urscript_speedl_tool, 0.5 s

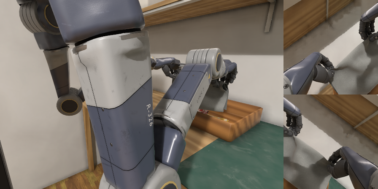R 280 109 548, 42 77 49, 50 -64 59, 1, tips 16 41 122, 21 57 124, 4 58 125, -13 54 122, -27 57 109. L 167 109 707, 60 76 24, -71 64 -28, 0, tips 16 -42 122, 21 -57 125, 4 -56 124, -13 -53 121, -28 -55 109. Base. Camera 1070, 0 27 96, 100 -1 0

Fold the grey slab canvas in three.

speedl(in_tool([-0.037, 0.118, 0.101, 0.01, 0.00, 0.00]), a=5) # right
rq_move(255) # right
set_thumb([0.000, 0.000, 0.000]) # right
set_index([0.000, 0.000, 0.000]) # right
set_middle([0.000, 0.000, 0.000]) # right
set_ring([0.000, 0.000, 0.000]) # right
set_little([0.000, 0.000, 0.000]) # right
speedl(in_tool([-0.039, -0.116, 0.103, -0.01, 0.00, 0.00]), a=5) # left
rq_move(255) # left
set_thumb([0.000, 0.000, 0.000]) # left
set_index([0.000, 0.000, 0.000]) # left
set_middle([0.000, 0.000, 0.000]) # left
set_ring([0.000, 0.000, 0.000]) # left
set_little([0.000, 0.000, 0.000]) # left
set_base([0.000, 0.000, 0.000])
